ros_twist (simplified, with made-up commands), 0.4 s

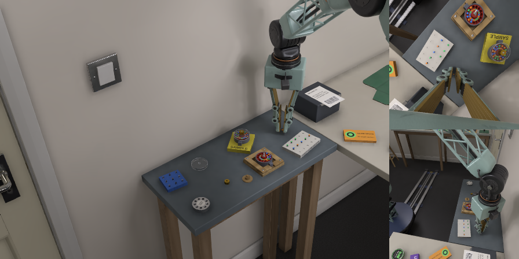R 969 -299 35, 0 0 -100, 80 61 0, 11. Camera 70 636 990, 67 -43 -60, -58 -81 -7

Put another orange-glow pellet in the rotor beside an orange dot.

twist: {linear: {x: 0.000, y: 0.000, z: -0.012}, angular: {x: 0.00, y: 0.00, z: 0.00}}
gripper: {position: 0.011}
